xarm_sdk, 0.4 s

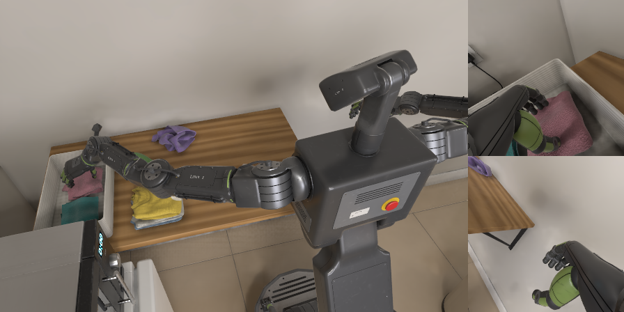R 419 -312 997, 24 10 -96, 89 37 26, 52, tips 15 13 124, 21 80 125, 4 80 125, -13 81 122, -28 83 109. L 522 759 948, 22 7 -97, -10 -99 -9, 62, tips 15 -8 125, 21 -84 125, 4 -85 126, -12 -80 122, -27 -81 109. Base. Camera -444 442 1863, 68 -19 -71, -29 -95 -3
right.set_servo_cartesian([419.3, -311.8, 997.4, 164.7, 0.1, 112.8])
right.set_gripper_position(462)
right.move_thumb(15.1, 12.9, 124.5)
right.move_index(21.1, 80.4, 125.0)
right.move_middle(3.8, 79.8, 125.1)
right.move_ring(-12.8, 80.9, 121.5)
right.move_little(-27.5, 82.7, 109.1)
left.set_servo_cartesian([521.7, 759.3, 948.0, -174.7, -12.0, -6.9])
left.set_gripper_position(548)
left.move_thumb(15.0, -8.0, 124.9)
left.move_index(20.8, -84.3, 125.4)
left.move_middle(4.4, -85.4, 125.7)
left.move_ring(-12.3, -80.0, 121.8)
left.move_little(-27.2, -81.4, 109.4)
base.move(0.0, 0.0, 0.0)

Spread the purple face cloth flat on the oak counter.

right.set_servo_cartesian([419.1, -311.8, 997.5, 164.7, 0.0, 112.8])
right.set_gripper_position(468)
right.move_thumb(15.2, 13.0, 124.5)
right.move_index(21.2, 80.3, 125.1)
right.move_middle(3.8, 80.2, 124.9)
right.move_ring(-12.8, 81.1, 121.5)
right.move_little(-28.1, 82.3, 109.9)
left.set_servo_cartesian([519.9, 759.3, 984.1, -174.9, -11.5, -6.9])
left.set_gripper_position(639)
left.move_thumb(14.9, -3.0, 124.9)
left.move_index(20.8, -90.3, 125.5)
left.move_middle(4.4, -90.4, 125.7)
left.move_ring(-12.3, -91.0, 121.8)
left.move_little(-27.2, -92.4, 108.4)
base.move(-0.1, 0.0, 0.0)
